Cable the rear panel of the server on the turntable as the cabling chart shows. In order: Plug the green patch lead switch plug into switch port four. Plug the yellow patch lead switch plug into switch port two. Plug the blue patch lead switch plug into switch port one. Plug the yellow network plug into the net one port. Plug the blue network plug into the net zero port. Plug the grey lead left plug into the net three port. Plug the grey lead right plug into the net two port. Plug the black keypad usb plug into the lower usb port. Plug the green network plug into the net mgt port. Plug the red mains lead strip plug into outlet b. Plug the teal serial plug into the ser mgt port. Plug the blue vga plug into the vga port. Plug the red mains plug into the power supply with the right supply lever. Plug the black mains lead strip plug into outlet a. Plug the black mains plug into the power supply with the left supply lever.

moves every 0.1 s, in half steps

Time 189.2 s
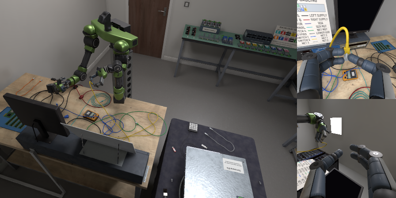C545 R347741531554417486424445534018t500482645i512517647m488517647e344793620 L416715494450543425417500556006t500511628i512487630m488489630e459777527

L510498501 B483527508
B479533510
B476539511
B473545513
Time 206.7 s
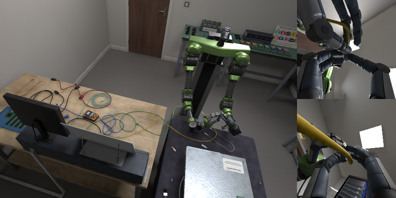C545 R668760478553416512415448505005t500490647i512507645m488516647e623795558 L672755482429456555487431429006t500512629i512487630m488489630e725804549

Rt500516493i500480488
Rt500517490
Rt500518488
hold
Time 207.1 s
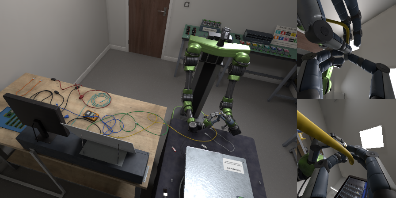C545 R668760478553416512415448505003t500492645i512508645m488516647e623795558 L672755482429456556487431429006t500512629i512487630m488489630e725804549

hold
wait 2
Lt500496498i500504498m500503499
Lt500501500i500501500m500501500
Lt500502500i500499500m500498500
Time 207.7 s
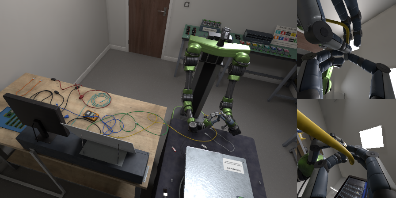C545 R668760478552416512415448505003t500492644i512508644m488516647e623795559 L672755482430456556487431429007t500513629i512487630m488489630e725804549

Lt500502500i500497500m500497500
Lt500503500i500496500m500496500
Lt500507500i500493500m500493500
Lt500507500i500495500m500494500
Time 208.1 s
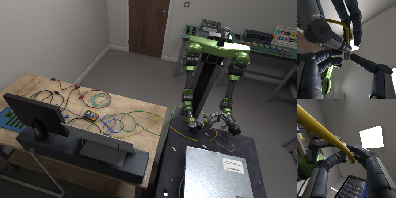C545 R668760478553416512415448505003t500492644i512508644m488516647e623795558 L672755482430456556487431429016t500517629i512483630m488484630e725804549

Lm500495500
Lt500502500
hold
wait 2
L502500500
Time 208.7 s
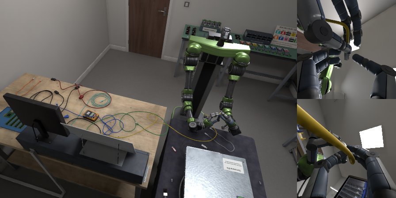C545 R668760478553416512415448505003t500492644i512508644m488516647e623795558 L672755482429456555487431429025t500522630i512480630m488480630e725804549

L508504497
L517508490
L526514483
L541524471
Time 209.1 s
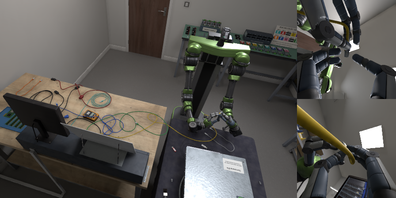C545 R668760478553416512415448505003t500492644i512508644m488516647e623795558 L675757480430456556487431429025t500522630i512480630m488480630e726804548

L557534457
L570542445
L577546440
L568540449
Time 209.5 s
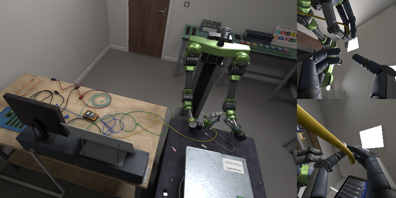C545 R668760477553416512415448505003t500492644i512508644m488516647e623795558 L685764471430456555488431429025t500522630i512480630m488480630e729800541

L544526468
hold
hold
hold
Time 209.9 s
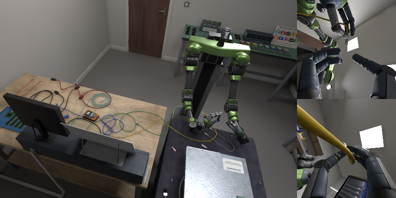C545 R668760478553416512415448505003t500492644i512508644m488516647e623795559 L689766468430456555487431429025t500522630i512480630m488480630e731797537

hold
hold
R493502495507506507500 L485498494485492496500t500495500i500504500m500504500
R486506488514512516500 L470496484469484492500
R479512480524520527500 L454494473448472486500t500495500i500504500m500504500
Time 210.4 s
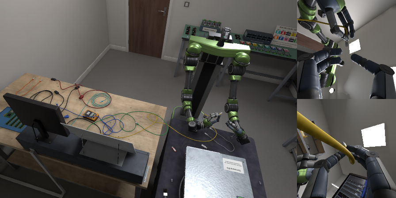C545 R667761476557418507418443506003t500492644i512508644m488516647e623796560 L687766467426463556489425435018t500518629i512483630m488483630e731796535

R475514477530526533500 L447494466433464482500t500495500i500505500m500505500
R473516475536532534500 L444496458423458481500t500495500
R473518473538534532500 L444498455417458480500t500495500i500504500m500505500
R470518471538536528500 L447500450413460483500t500495500i500505500m500505500
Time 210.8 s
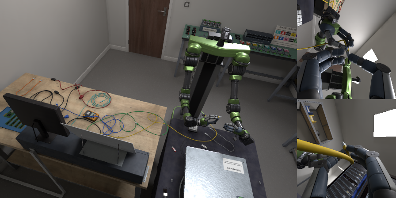C545 R664764471570431482431428506003t500492644i512508644m488516647e620801567 L678767460412492547491406468007t500512629i512488630m488488630e730789527

R468520472537536526500 L451502446411460483500t500495500m500505500
R468520472537536522500 L456502441409464485500t500495500i500505500m500505500
R469520474536534518500 L462500438409466485500t500496500i500505500m500505500
R469520476534534516500 L466496436407468485500i500505500m500505500
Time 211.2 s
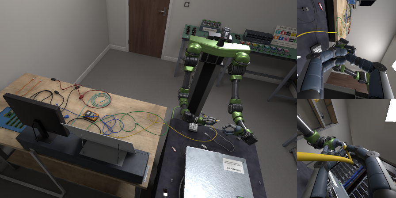C545 R659768466571446456441420503003t500492644i512508644m488516647e618804574 L671768450405518526485402513000t500506630i512493630m488494630e729782520

R469520476534534514500 L468494435408472487500t500498499i500501500m500501500
R467520478534534512500 L470492435406476487500t500493496i500504498m500504498
R467520478533534510500 L472490437406478487500t500489492i500507495m500507495
R467520480531534508500 L474486439404482488500t500489492i500508495m500508495
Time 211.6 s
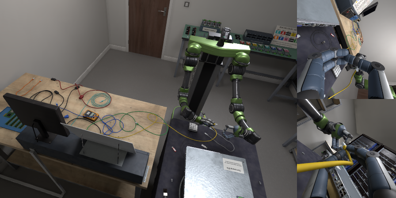C545 R654772461565461435446416498003t500492644i512508644m488516647e618806578 L666768438405532500474422556000t500502627i512496629m488496629e728776515

R468520482531536506500 L477484440404486488500t500496498i500503499m500503499
R468520484529534505500 L477480442404490488500t500501501i500500501m500500501
R468520484529534503500 L477478446404494488500t500502501i500499501m500499501
R468520486528534501500 L474478453404500488500t500502500
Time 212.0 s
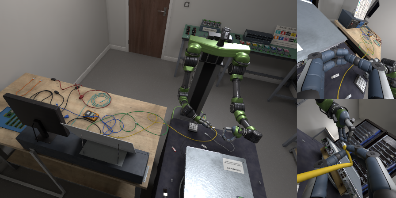C545 R649776457552474419448415494003t500492644i512508644m488516647e619808581 L663765428408532477466462586000t500504628i512495630m488495630e726771511

R470520488528534501500 L473476457404504486500
R472518489526534501500 L471478463403508484500t500499500i500501500m500501500
R472516489524532501500 L470478469403512484500m500501499
R475518491524532499500 L469482476405516482500
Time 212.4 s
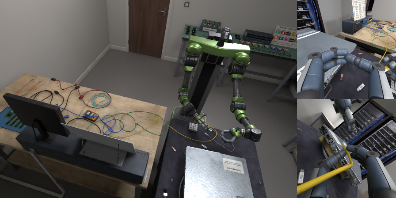C545 R644779455536487408447416491003t500492644i512508644m488516647e620808583 L658762422409524466469513594000t500504629i512495630m488495630e723765508

R475516491524532499500 L467484480407520481500m500501500
R477518493524530497500 L464488484409522479500
R477516493522530497500 L462492489408526477500
R479514495520530498500 L461498495410530475500
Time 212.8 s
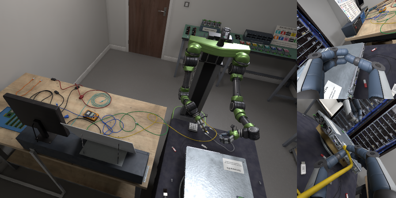C545 R640782453520498402444418490003t500492644i512508644m488516647e622808583 L653761419407517467484560579000t500504629i512495631m488495631e719761507

R483514496520530498500 L462504499412534471500
R484512498520528498500 L462510503415536468500
R486512498518528498500 L464516504417540466500
R488510498518526496500 L465520506421542463500
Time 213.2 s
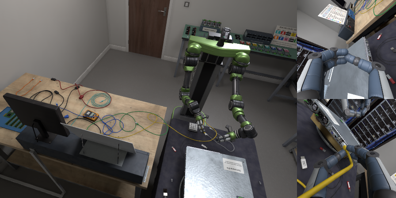C545 R637785452505509401442419490003t500492644i512508644m488516647e623808582 L647763418405520478509589544000t500504629i512495631m488495631e715758506

R488508499516526496500 L468524506423544461500
R490508499516526496500 L468530506424546459500
R490506501514524498500 L472532503426546457500
R492506501514524498500 L476534503430548454500
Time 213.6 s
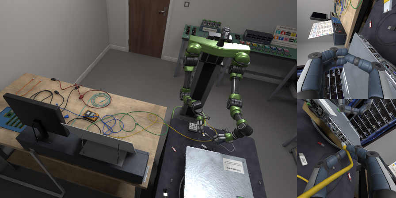C545 R635787452492517402439421491003t500492644i512508644m488516647e625807580 L642768419407535490535594500000t500504629i512495631m488495631e709754506

R494504503514522498500 L480536502432550452500
R494502503512522499500 L484536500433550450500
R494500503512522499500 L487536496435550448500
R496500502510522497500 L491532493439550445500
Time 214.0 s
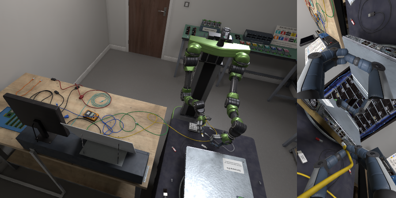C545 R634788452481524405437422494003t500492644i512508644m488516647e627806578 L640774418418557498552574457000t500504629i512495631m488495631e703752507

R496498502510520497500 L495528491441550443500
R498498500510520497500 L495522491442550441500
R498500496510518499500 L497518490444548440500
R496510486508516499500 L499516488451542446500
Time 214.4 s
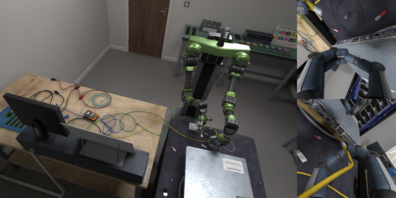C545 R633788452471529409436424496003t500492644i512508644m488516647e628805575 L639779416439579497553538424000t500504629i512495631m488495631e697751508

R493520475506512499500 L499514488460534457500
R493526463 L501510490474522471500
R493530459502504500500
R494522468
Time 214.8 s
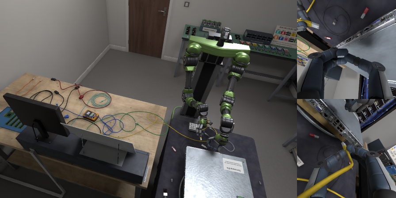C545 R632792446467531411435424497003t500492644i512508644m488516647e629803571 L640781414452587492548518414000t500504629i512495631m488495631e693751510

hold
hold
hold
hold
hold
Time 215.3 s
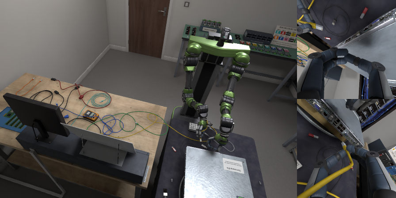C545 R632793445467531411435424498003t500492644i512508644m488516647e629802570 L640781414452588492548518414000t500504629i512495631m488495631e693752510

hold
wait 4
B502502499
B510509497
B518515495
